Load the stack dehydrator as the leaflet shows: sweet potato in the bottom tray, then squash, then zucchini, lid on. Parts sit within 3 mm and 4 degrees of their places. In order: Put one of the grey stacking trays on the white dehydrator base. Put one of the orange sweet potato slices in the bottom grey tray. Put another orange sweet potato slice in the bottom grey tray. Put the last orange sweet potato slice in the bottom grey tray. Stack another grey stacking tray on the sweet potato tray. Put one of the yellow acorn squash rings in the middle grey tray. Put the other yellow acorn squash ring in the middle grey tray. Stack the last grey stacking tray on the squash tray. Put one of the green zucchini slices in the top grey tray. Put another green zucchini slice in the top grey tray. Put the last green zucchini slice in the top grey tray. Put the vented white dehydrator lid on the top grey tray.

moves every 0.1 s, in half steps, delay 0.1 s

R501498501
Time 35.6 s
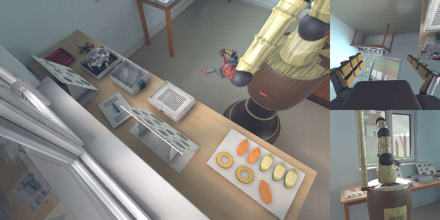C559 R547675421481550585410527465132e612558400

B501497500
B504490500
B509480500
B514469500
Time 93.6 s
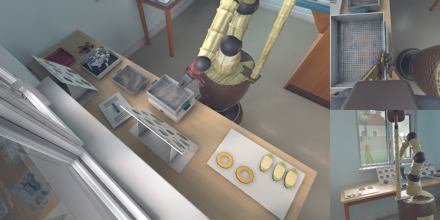C559 R504726423464590525566506575002e580598469

R505500503502500496500
R500502503500502494500
R499502501500502494500
R499502501500500494500
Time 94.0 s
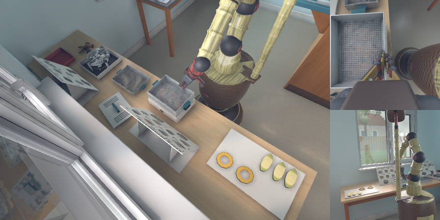C559 R505727423467591526567503574002e579598468

hold
R500498503
hold
hold
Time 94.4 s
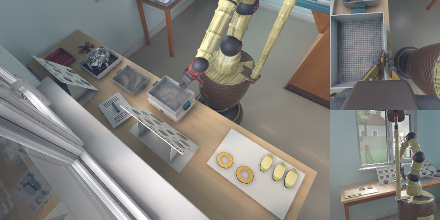C559 R505728423469591526566502575002e578598467

hold
R497498503500500500514
hold
hold
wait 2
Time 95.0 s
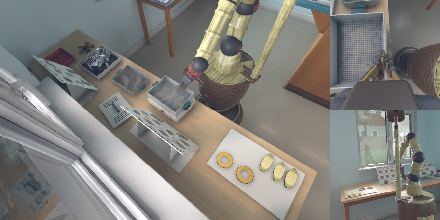C559 R504728423469591526566501575002e578598467

hold
hold
hold
hold
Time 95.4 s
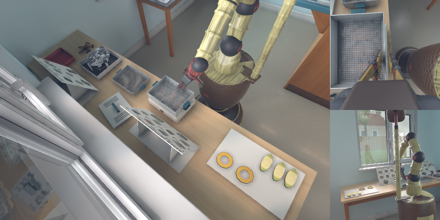C559 R504728423469591526566502575020e578598467

hold
R500470503
R501440499500498500540
R507412483499492499540
R518406466499484493540
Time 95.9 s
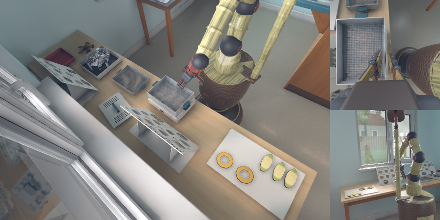C559 R504722423468591526566502575020e580597470

R528416438499470487540
R538438416500456484540
R543456401500446484540
R546466395497444484540
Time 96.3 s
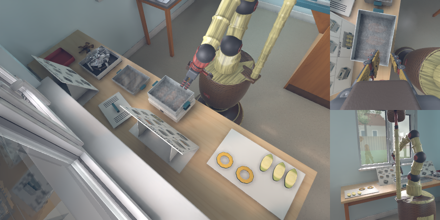C559 R510706412470594519550499587037e584595474

R548476394495444486540
R549484393495446488540
R549490393495448491500
R551494391493450493500
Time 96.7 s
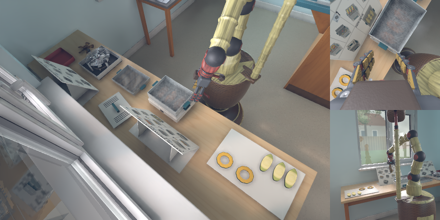C559 R521701387474596505509497600078e582594471

R551500391495450494500
R551506391493452495500
R549512393492452497500
R549514393492452497500
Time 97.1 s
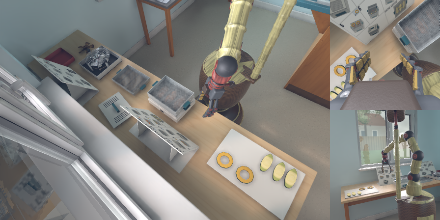C559 R531701365477597494475500597095e579594461

R549520395492450499500
R548526394491450502500
R549536398490450504500
R547542400490448504500
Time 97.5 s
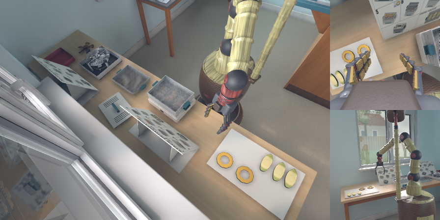C559 R541706343480596483444503583095e577596449

R546550404490446506500
R541558408488446508500
R539572417488444511500
R534582427487446512500
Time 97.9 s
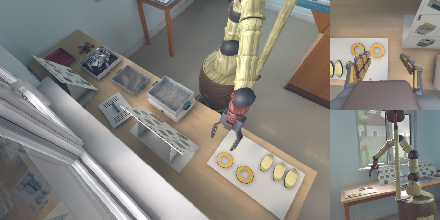C559 R550717323484594471417503556095e576601436

R529594442488456511500
R521598460491468508500
R513584478493480504500
R506562492
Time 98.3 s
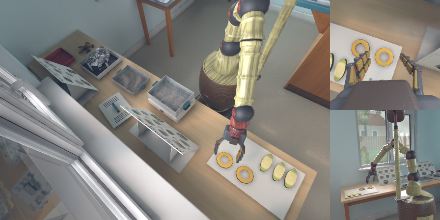C559 R555736311487591462405499531095e576609423

R501532501
R501512504
hold
hold
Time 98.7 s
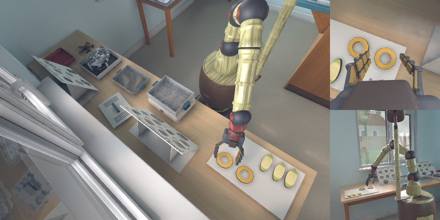C559 R555742311488591460404500529095e575612418

R501514504
R501528504
R502534506500498500500
R503526503
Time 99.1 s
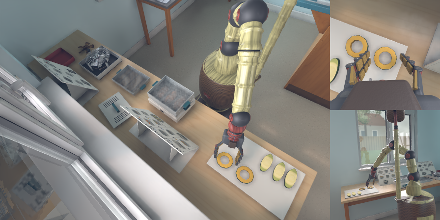C559 R555746311488591460404500529095e575613417

R501522504
R500516503
R500510503
hold
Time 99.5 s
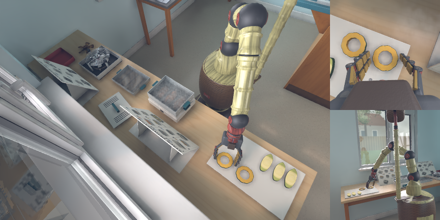C559 R556750311488591459404500528095e575616414

hold
R500496503500500500486
hold
hold
hold
